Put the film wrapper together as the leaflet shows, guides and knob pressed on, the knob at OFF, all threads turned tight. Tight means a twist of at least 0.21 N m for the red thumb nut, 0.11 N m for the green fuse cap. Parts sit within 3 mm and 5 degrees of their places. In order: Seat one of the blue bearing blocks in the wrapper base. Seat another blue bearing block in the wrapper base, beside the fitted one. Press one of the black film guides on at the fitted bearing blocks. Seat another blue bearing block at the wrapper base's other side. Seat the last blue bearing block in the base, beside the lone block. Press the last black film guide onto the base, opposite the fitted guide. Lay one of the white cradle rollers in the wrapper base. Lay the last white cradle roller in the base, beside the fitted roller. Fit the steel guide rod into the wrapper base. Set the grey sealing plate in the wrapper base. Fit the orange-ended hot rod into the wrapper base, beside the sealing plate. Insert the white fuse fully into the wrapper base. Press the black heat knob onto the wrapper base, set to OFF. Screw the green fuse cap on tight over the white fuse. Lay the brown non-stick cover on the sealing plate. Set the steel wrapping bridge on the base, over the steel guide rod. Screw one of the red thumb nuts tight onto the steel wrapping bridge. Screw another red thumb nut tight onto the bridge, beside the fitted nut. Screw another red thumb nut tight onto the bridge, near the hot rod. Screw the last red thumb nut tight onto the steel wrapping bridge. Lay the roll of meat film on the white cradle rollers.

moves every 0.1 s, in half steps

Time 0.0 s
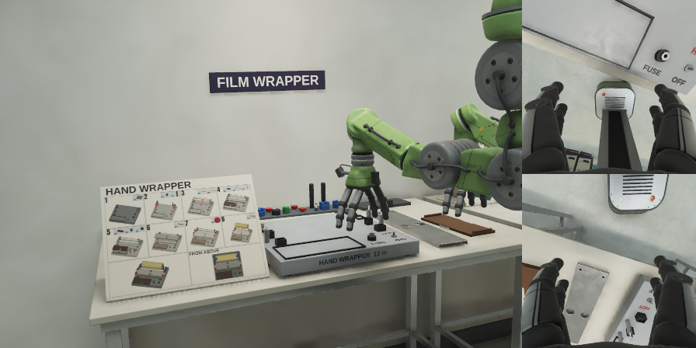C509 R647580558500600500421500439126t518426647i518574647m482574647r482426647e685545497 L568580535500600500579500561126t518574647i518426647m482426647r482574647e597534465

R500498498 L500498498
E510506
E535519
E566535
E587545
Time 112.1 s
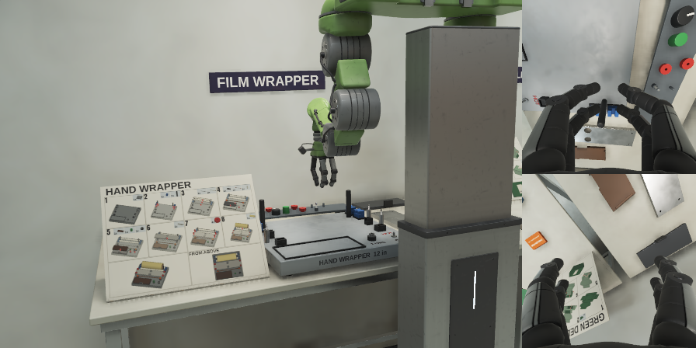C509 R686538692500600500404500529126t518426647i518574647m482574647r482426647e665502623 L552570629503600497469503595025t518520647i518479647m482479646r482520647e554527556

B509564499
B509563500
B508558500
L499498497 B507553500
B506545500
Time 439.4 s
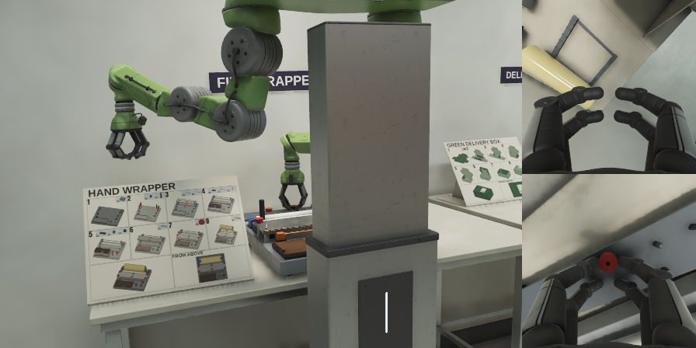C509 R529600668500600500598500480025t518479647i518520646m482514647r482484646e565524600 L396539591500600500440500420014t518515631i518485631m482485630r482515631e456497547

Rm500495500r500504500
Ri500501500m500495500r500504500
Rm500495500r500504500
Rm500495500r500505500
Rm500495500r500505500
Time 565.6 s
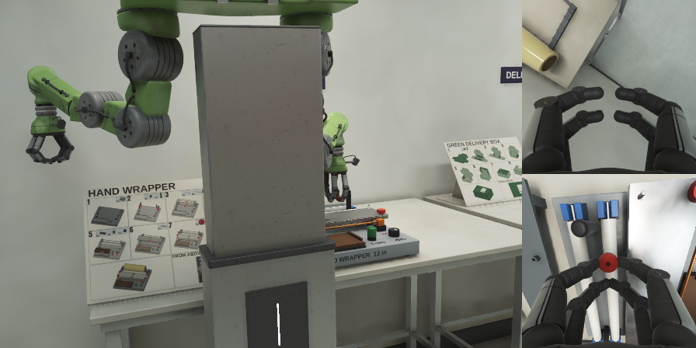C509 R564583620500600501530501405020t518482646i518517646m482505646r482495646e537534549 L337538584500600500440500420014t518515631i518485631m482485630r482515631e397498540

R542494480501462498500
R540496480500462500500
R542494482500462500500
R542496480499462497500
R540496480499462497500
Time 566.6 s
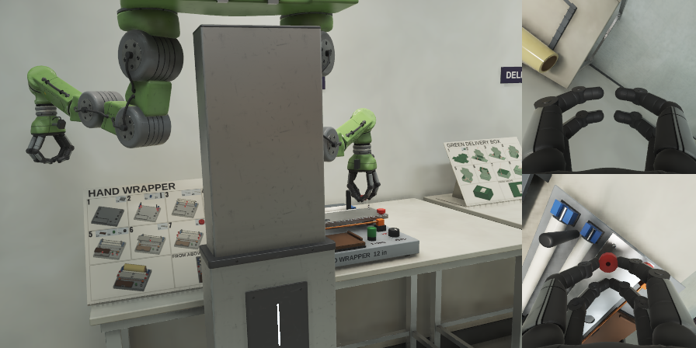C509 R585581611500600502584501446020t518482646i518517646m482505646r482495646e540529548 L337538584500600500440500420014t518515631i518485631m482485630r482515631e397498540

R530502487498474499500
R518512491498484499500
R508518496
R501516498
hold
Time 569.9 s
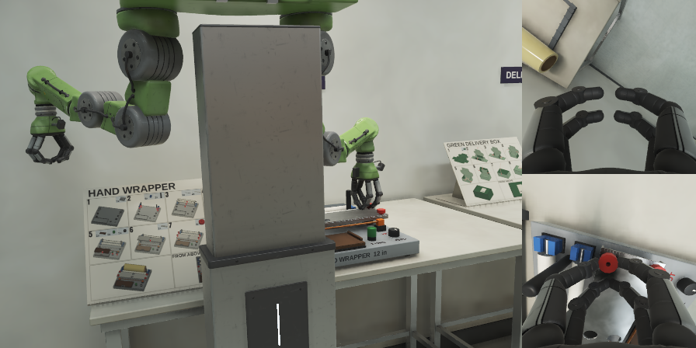C509 R587589615501600501548501412020t518482646i518517646m482505646r482495646e543532551 L337539584500600500440500420014t518515631i518485631m482485630r482515631e397498540

R496502513500610500500
R499502515500610500500
R503502516500610500500
R508502515500610500500
R510502514502608501500
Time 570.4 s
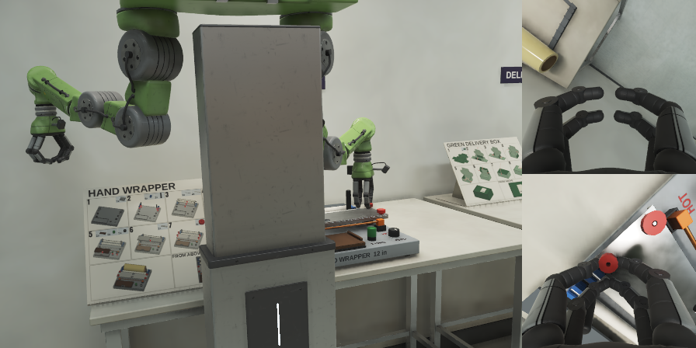C509 R587589619502600500451501413019t518482645i518517646m482505646r482495646e544536555 L337539584500600500440500420014t518515631i518485631m482485630r482515631e397498540

R513502513502608501500
R516502509500608500500
R518502508500610500500
R520502504500610500500
R521502501500608500500
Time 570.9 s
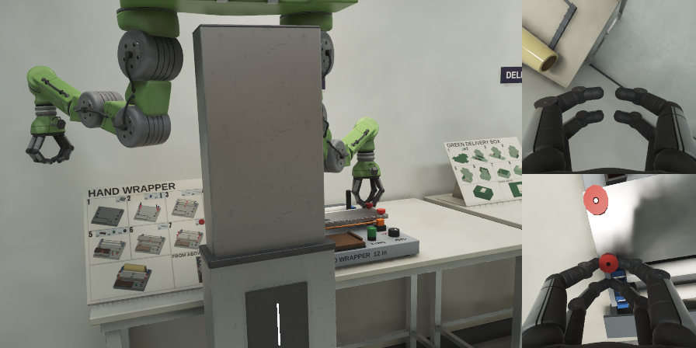C509 R590589621501600498401501484019t518482645i518517646m482505646r482495646e548538559 L337539584500600500440500420014t518515631i518485631m482485630r482515631e397498540

R520502496501608498500
R519502494503608499500
R520502490502610501500
R517502487500610500500
R515502486500608500500
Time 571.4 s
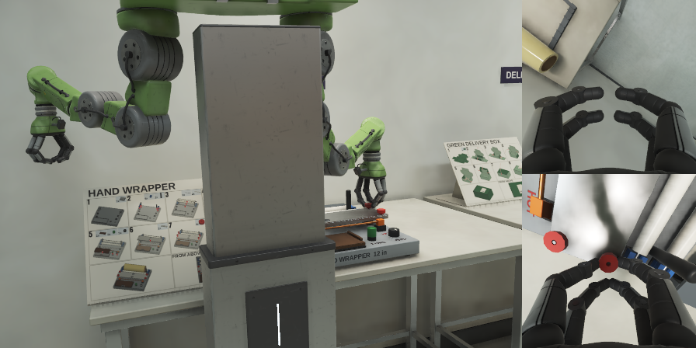C509 R595589620499600498441501581019t518482645i518517646m482505646r482495646e550541560 L337539584500600500440500420014t518515631i518485631m482485630r482515631e397498540

R512502483500608500500
R508502482500608500500
R504502480501610498500
R503502480501608498500
R498502480500608500500
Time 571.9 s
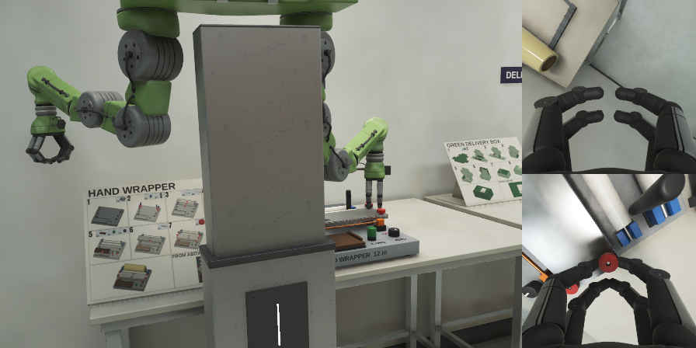C509 R596589615498600500536500593019t518482645i518517646m482505646r482495646e550544558 L337539584500600500440500420014t518515631i518485631m482485630r482515631e397498540

R496502482500608500500
R492502485500610500500
R492502487500606500500
R491502491500586500500
R494502494500562500500
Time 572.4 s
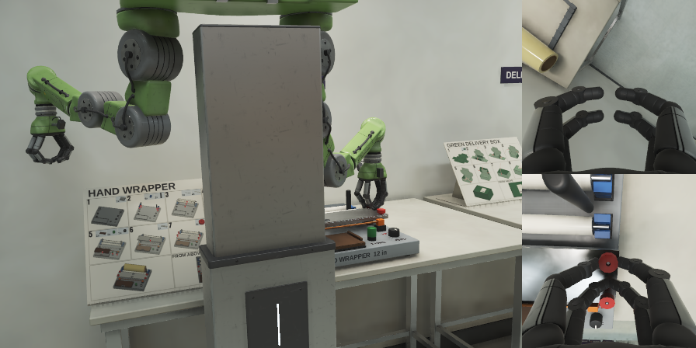C509 R593589613499600502595500531020t518482645i518517646m482505646r482495646e547548555 L337539584500600500440500420014t518515631i518485631m482485630r482515631e397498540

R497502495500534500500
R501502496
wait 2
Rt500511496i499484494m500483491r500517491
Rt500499500i500499500m500499500r500501500
Ri500501500m500501500r500499500
Rt500499500i500502500m500501500r500499500
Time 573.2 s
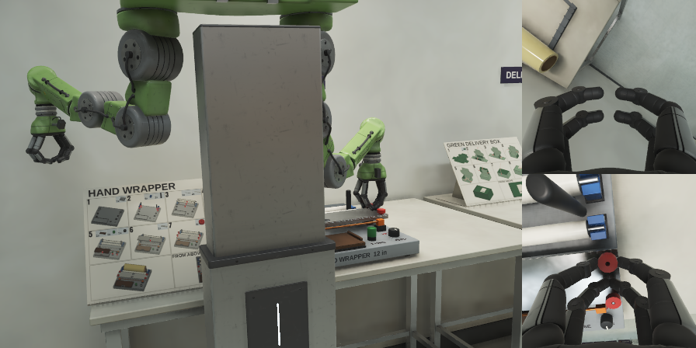C509 R593589612499600502598500521023t518479646i518518646m482507647r482494647e547548554 L337538584500600500440500420014t518515631i518485631m482485630r482515631e397498540

Rt500499500i500502500m500501499r500499499
Rt500498500i500503500m500502499r500498499
R503500499500500500500t500491500i500508500m500512499r500488499
Rt500487500i500509500m500519500r500481500
Rt501491500i500506500r500482500
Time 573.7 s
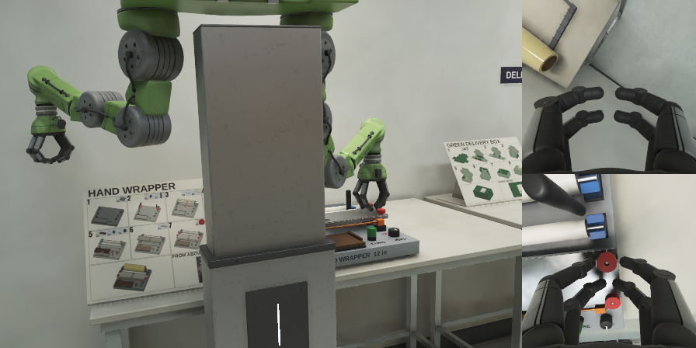C509 R593589612499600502598501521038t518471646i518525646m482516646r482485646e547548554 L338538584500600500440500420014t518515631i518485631m482485630r482515631e397498540

Rt501498500
R501498498500488500500t500503500m500505500
R504498499500468500500t500504500
R509496503500442500500t500504500
R513496506500416500500
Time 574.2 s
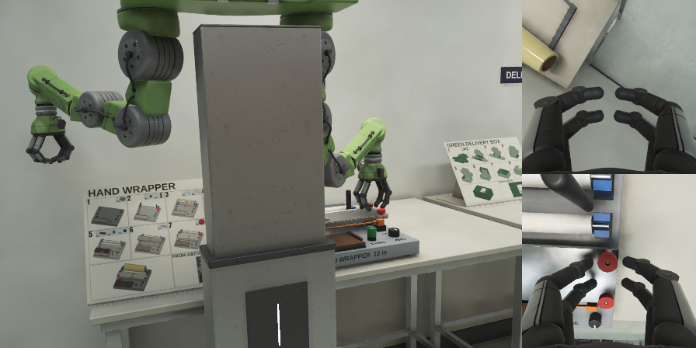C509 R594589613499600501590500543041t518471646i518527646m482527646r482473646e547548555 L337538584500600500440500420014t518515631i518485631m482485630r482515631e397498540

R512496508499402502500
R511496510499396502500
R509496511500394500500
R504498512501394498500
R502500513500396500500
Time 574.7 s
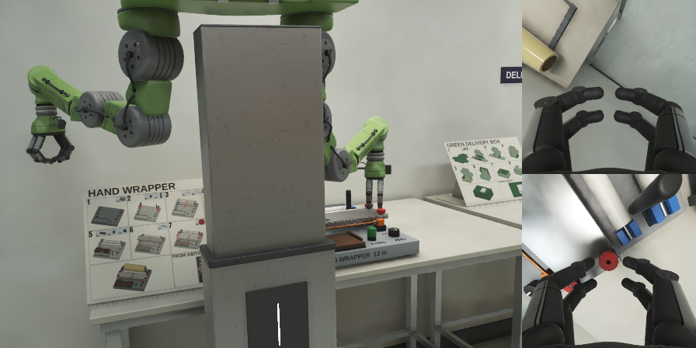C509 R596588616498600499518501598039t519472646i518527646m482527646r482473646e550544558 L338538584500600500440500420014t518515631i518485631m482485630r482515631e397498540

R499498515500396500500
R497498516500396500500
R494500513500396500500
R491498509500394500500
R489498509500394500500
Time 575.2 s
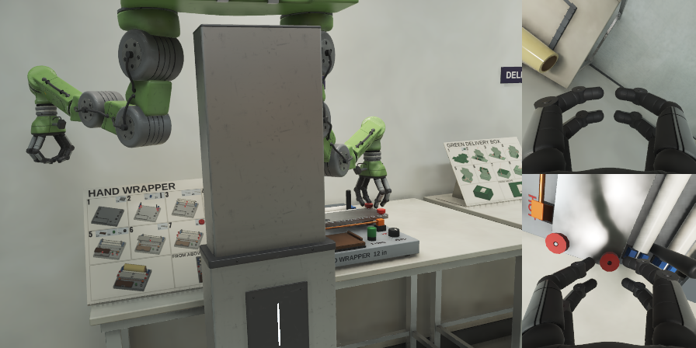C509 R595588620500600498430501571039t519472646i518527646m482527646r482473646e550541561 L338538584500600500440500420014t518515631i518485631m482485630r482515631e397498540

R487500506500396500500
R486500504500396500500
R485498501500396500500
R484498499500396500500
R485500493499394502500
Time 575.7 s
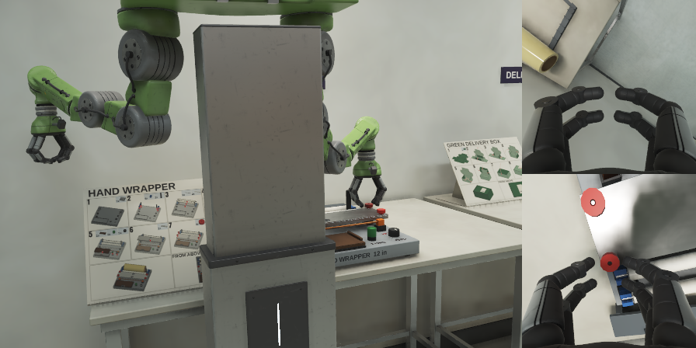C509 R591588621501600499402501483039t519472646i518527646m482527646r482473646e548539559 L338538584500600500440500420014t518515631i518485631m482485630r482515631e397498540

R486500491499394502500
R487498489500396500500
R490498486500396500500
R492500485500396500500
R495500484500396500500
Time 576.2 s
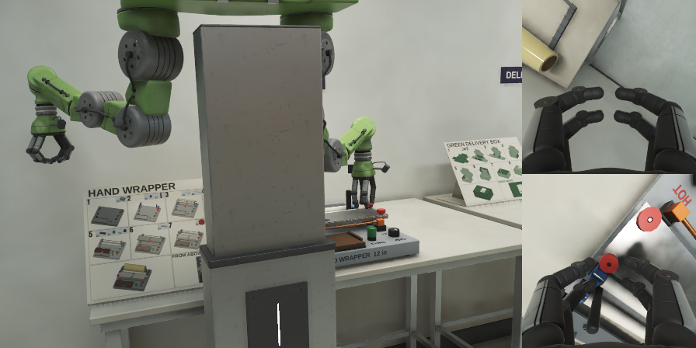C509 R588588619502600500458501409039t519472646i518527646m482527646r482473646e545537555 L337538584500600500440500420014t518515631i518485631m482485630r482515631e397498540

R497500482500396500500
R502500482500394500500
R504500482499394502500
R508500484499396502500
R511498485500396500500
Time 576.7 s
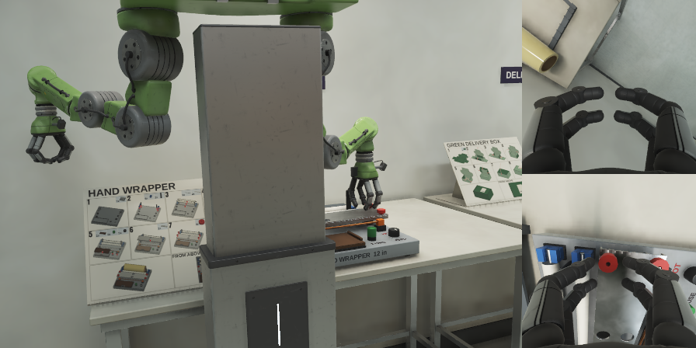C509 R588588614500600501551501414039t519472646i518527646m482527646r482473646e543534551 L337538584500600500440500420014t518515631i518485631m482485630r482515631e397498540

R513500485500394500500
R512500489500406500500
R511500493500428500500
R508498496500454500500
R505498497500478500500
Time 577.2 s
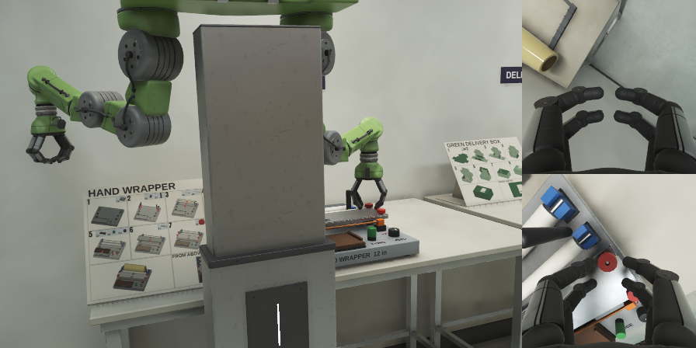C509 R590588612500600502596501471039t519472646i518527646m482527646r482473646e543531551 L337538584500600500440500420014t518515631i518485631m482485630r482515631e397498540

hold
R501500498
hold
Rt500504500i500495500m500495500r500505500
Rt500510500i500490500m500489500r500511500
Rt500510500i500489500m500488500r500511500
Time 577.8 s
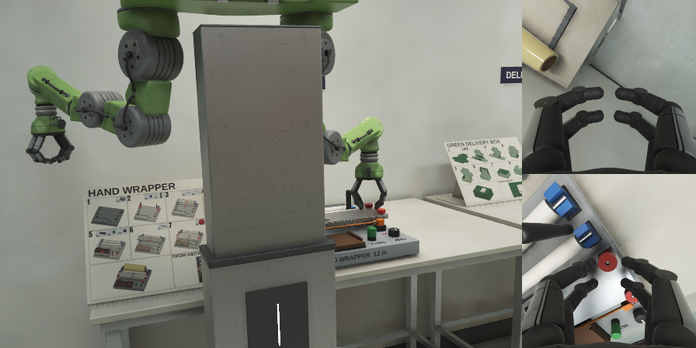C509 R590588612500600502596501474035t519474646i518526646m482525646r482475646e543531551 L337538584500600500440500420014t518515631i518485631m482485630r482515631e397498540

Rt500510500i500489500m500489500r500511500
Rt500501499i500498499m500498499r500502499
Rt500509496i500487494m500489494r500511494
Rt500517491i500475487m500479488r500521488
Rt500521491i500471486m500476487r500524487
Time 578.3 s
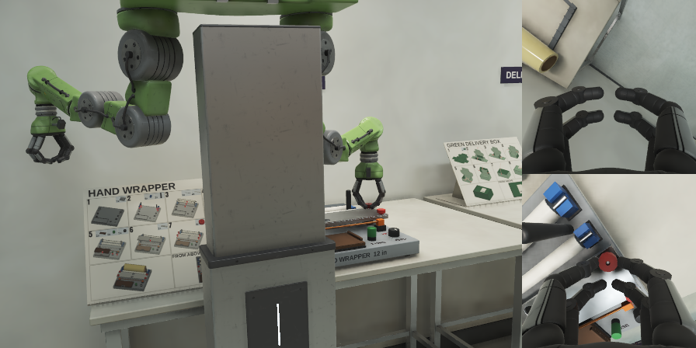C509 R590588612500600502596501473023t519480646i518518646m482511644r482489643e543531551 L337539584500600500440500420014t518515631i518485631m482485630r482515631e397498540

R498498499500512500500t500520492i500473488m500484493r500516493
R496498501500532500500t500513496i500483494m500495499r500505499
R491498503500558500500t500510497i500487496m500499501r500501501
R489498507500584500500
R489500509500600500500t500511497i500484495m500497499r500503499
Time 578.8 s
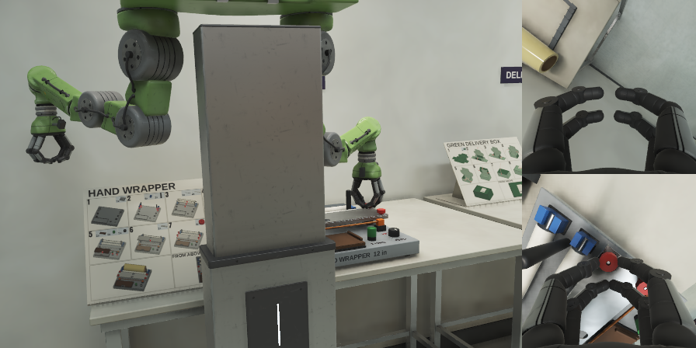C509 R589588613500600501578501438022t518481646i518519646m482506643r482493642e543533551 L337538584500600500440500420014t518515631i518485631m482485630r482515631e397498540

R490500511501604498500t500513496i500481493m500493497r500507497
R494500513501606498500t500515494i500477490m500490495r500510495
R497500514502606501500t500517492i500474488m500487493r500513493
R499500515502606501500t500519491i500471486m500485491r500515491
R503500516500604500500t500521490i500469484m500483490r500517490
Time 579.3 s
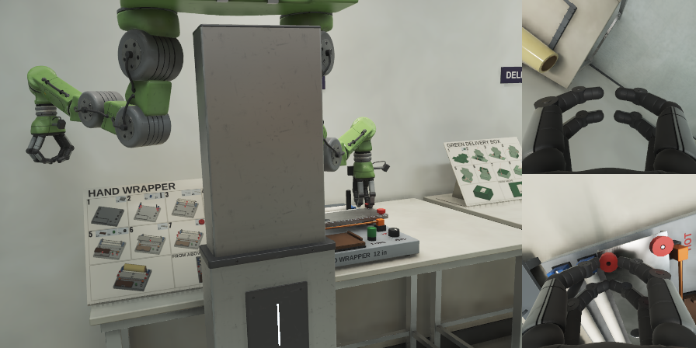C509 R587588617502600501493501400021t518482646i518518646m482505642r482494642e544537553 L337538584500600500440500420014t518515631i518485631m482485630r482515631e397498540

R506500515500604500500
R509500511500606500500
R511500510502606501500
R514498509502606501500
R515498507500604500500
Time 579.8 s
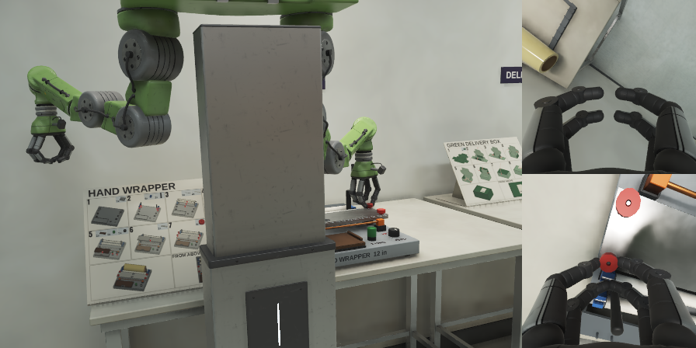C509 R589588620501600499419501441020t518482646i518518646m482505642r482495641e547539558 L338538584500600500440500420014t518515631i518485631m482485630r482515631e397498540

R516500503500604500500
R517500499501606498500
R518498497501606498500
R516500495500604500500
R516500491500604500500
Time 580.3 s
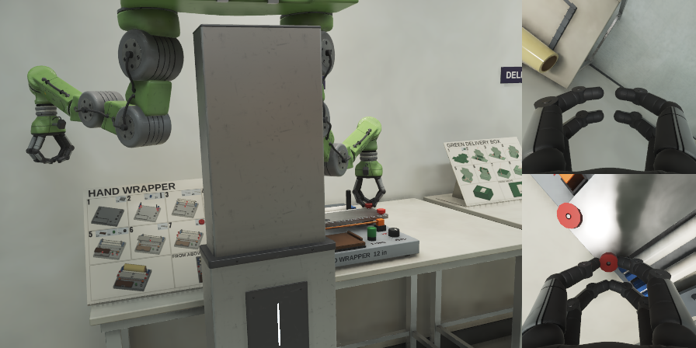C509 R593588621500600498409501542020t518482646i518518646m482505642r482495641e549541561 L337538584500600500440500420014t518515631i518485631m482485630r482515631e397498540

R515498488500604500500
R511500487500606500500
R509500484501606498500
R506498483501604498500
R504500482500604500500
